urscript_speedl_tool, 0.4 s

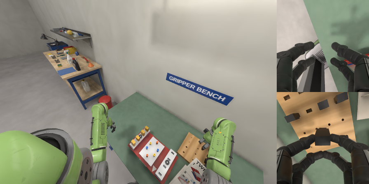R 485 732 277, 1 100 1, -89 1 -45, 23, tips 18 -20 145, 18 20 146, -18 5 141, -18 -5 141. L -234 695 360, 0 100 0, 90 0 44, 33, tips 18 24 147, 18 -25 147, -18 -25 147, -18 25 146. Base. Camera 904, 0 64 77, 100 0 0

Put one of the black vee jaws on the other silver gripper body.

speedl(in_tool([-0.076, 0.215, -0.081, 0.00, 0.01, 1.16]), a=5) # right
rq_move(238) # right
set_thumb([0.000, 0.000, 0.000]) # right
set_index([0.000, 0.000, 0.000]) # right
set_middle([0.000, 0.000, 0.000]) # right
set_ring([0.000, 0.000, 0.000]) # right
speedl(in_tool([0.001, -0.001, 0.000, 0.00, 0.00, 0.00]), a=5) # left
rq_move(190) # left
set_thumb([0.000, 0.000, 0.000]) # left
set_index([0.000, 0.000, 0.000]) # left
set_middle([0.000, 0.000, 0.000]) # left
set_ring([0.000, 0.000, 0.000]) # left
set_base([0.000, 0.000, 0.000])
